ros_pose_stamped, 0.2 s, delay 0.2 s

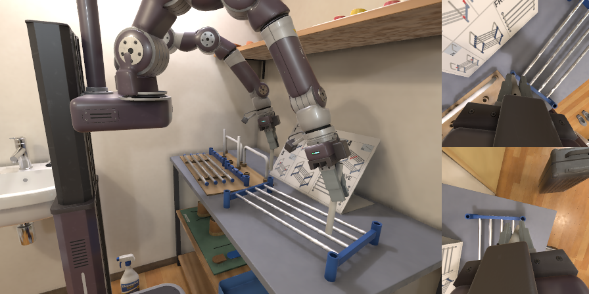R 433 -500 210, 19 -37 -91, -91 -41 -2, 18. L 565 -75 207, 21 -27 -94, -77 -64 1, 18. Base. Camera -12 -841 446, 39 88 -26, 92 -40 2
right_pose: {position: {x: 0.4328, y: -0.5002, z: 0.2099}, orientation: {x: 0.819, y: -0.532, z: 0.183, w: 0.109}}
right_gripper: {position: 0.0177}
left_pose: {position: {x: 0.5650, y: -0.0745, z: 0.2071}, orientation: {x: 0.891, y: -0.420, z: 0.156, w: 0.078}}
left_gripper: {position: 0.0176}
base: {forward: 0.0000, left: 0.0000, turn_left: 0.000}

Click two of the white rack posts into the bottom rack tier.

right_pose: {position: {x: 0.4282, y: -0.5245, z: 0.1873}, orientation: {x: 0.808, y: -0.549, z: 0.181, w: 0.116}}
right_gripper: {position: 0.0000}
left_pose: {position: {x: 0.5680, y: -0.0829, z: 0.1931}, orientation: {x: 0.886, y: -0.428, z: 0.160, w: 0.079}}
left_gripper: {position: 0.0010}
base: {forward: 0.0001, left: 0.0000, turn_left: 0.000}
